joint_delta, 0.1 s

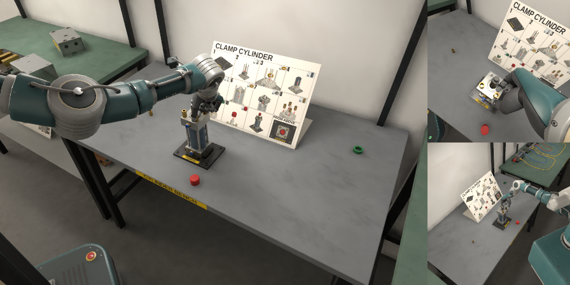R joints 61 20 -60 42 84 -65 -23, 659 -93 191, -36 12 -93, 75 63 -21, 9, tips 15 30 124, 15 64 125, 7 44 74, -10 41 66, -22 39 59. Torso joints 898. Base. Camera 382 -809 771, 31 67 -67, 89 -46 -6

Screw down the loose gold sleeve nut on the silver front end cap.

R500501500501499501502499t500502500i500498500m500500499r500500500l500500500
